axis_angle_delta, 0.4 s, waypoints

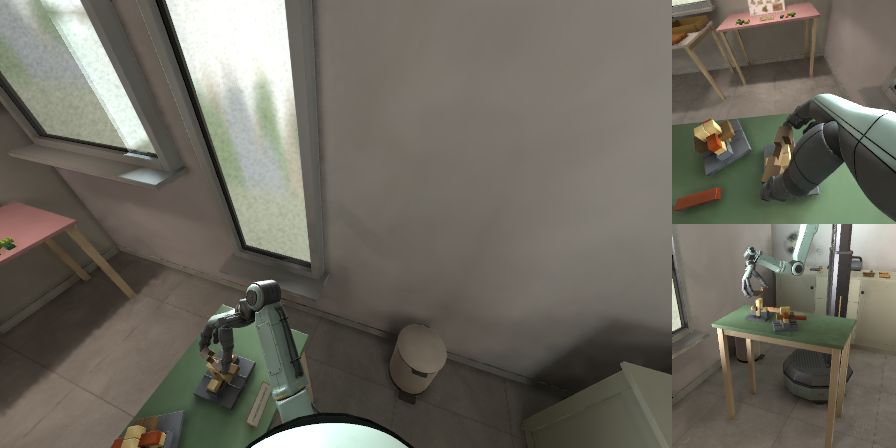R 429 320 940, -58 26 -77, 64 74 -23, 106, tips 19 0 149, 27 116 150, 6 134 147, -17 127 143. Base. Head -4 40. Camera 115 -5 1683, 76 -5 -64, -6 -100 0

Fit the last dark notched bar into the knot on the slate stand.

position: -2.5 3.1 -5.7; rotation: 0.77 -0.23 0.60 12.4; gripper: 9.1; thumb: 0.1 1.1 0.1; index: 0.0 -1.2 0.2; middle: 0.0 0.0 0.0; ring: 0.0 0.0 0.0
base: 0.0 0.0 0.0
head: 0.0 0.2
